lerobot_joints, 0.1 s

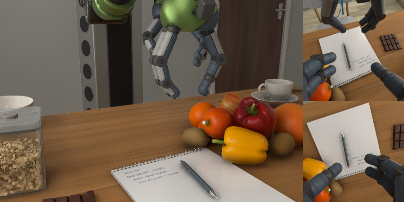R joints 25 38 74 39 -102 102, 668 -430 182, 6 -7 -100, -46 -89 4, 36, tips 0 -27 146, 12 26 147, -12 26 147. L joints -45 40 66 41 -69 73, 584 -361 214, 51 -45 -73, -68 -74 -3, 55, tips 0 37 145, 12 -35 146, -12 -35 146. Torso joints 595. Camera 997 -817 303, -70 66 -28, 68 73 -1
{"right_j1.pos": 25.2, "right_j2.pos": 38.4, "right_j3.pos": 73.6, "right_j4.pos": 38.6, "right_j5.pos": -101.9, "right_j6.pos": 101.9, "right_grip.pos": 28, "right_thumb_x.pos": 0.0, "right_thumb_y.pos": -26.9, "right_thumb_z.pos": 145.6, "right_index_x.pos": 11.5, "right_index_y.pos": 26.0, "right_index_z.pos": 146.7, "right_middle_x.pos": -11.5, "right_middle_y.pos": 26.0, "right_middle_z.pos": 146.7, "left_j1.pos": -44.7, "left_j2.pos": 39.9, "left_j3.pos": 66.2, "left_j4.pos": 40.7, "left_j5.pos": -68.7, "left_j6.pos": 73.1, "left_grip.pos": 44, "left_thumb_x.pos": 0.0, "left_thumb_y.pos": 36.7, "left_thumb_z.pos": 145.4, "left_index_x.pos": 11.5, "left_index_y.pos": -35.3, "left_index_z.pos": 146.5, "left_middle_x.pos": -11.5, "left_middle_y.pos": -35.3, "left_middle_z.pos": 146.5, "t1.pos": 594.6}

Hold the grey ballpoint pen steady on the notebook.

{"right_j1.pos": 24.0, "right_j2.pos": 43.7, "right_j3.pos": 63.4, "right_j4.pos": 38.4, "right_j5.pos": -103.1, "right_j6.pos": 100.1, "right_grip.pos": 29, "right_thumb_x.pos": 0.0, "right_thumb_y.pos": -27.2, "right_thumb_z.pos": 145.6, "right_index_x.pos": 11.5, "right_index_y.pos": 26.4, "right_index_z.pos": 146.5, "right_middle_x.pos": -11.5, "right_middle_y.pos": 26.4, "right_middle_z.pos": 146.5, "left_j1.pos": -46.3, "left_j2.pos": 40.0, "left_j3.pos": 62.3, "left_j4.pos": 40.4, "left_j5.pos": -60.0, "left_j6.pos": 73.0, "left_grip.pos": 44, "left_thumb_x.pos": 0.0, "left_thumb_y.pos": 36.8, "left_thumb_z.pos": 145.7, "left_index_x.pos": 11.5, "left_index_y.pos": -35.3, "left_index_z.pos": 146.6, "left_middle_x.pos": -11.5, "left_middle_y.pos": -35.3, "left_middle_z.pos": 146.6, "t1.pos": 594.6}
